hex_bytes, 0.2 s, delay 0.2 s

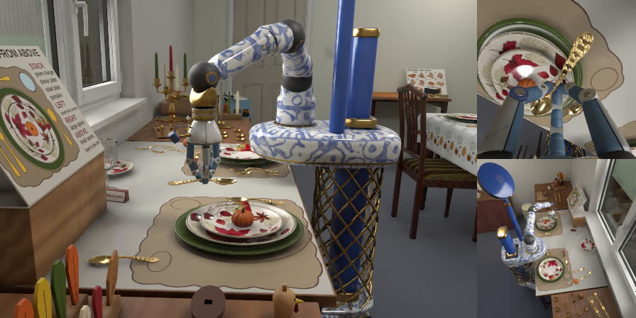R -81 323 1050, 1 100 0, -20 1 98, 3, tips 0 -14 147, 6 4 146, -5 4 147. Base. Camera 457, 0 25 97, 100 -2 0

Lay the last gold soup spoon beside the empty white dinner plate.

800800800800800800FFF80080080080080080080080080082D70F800
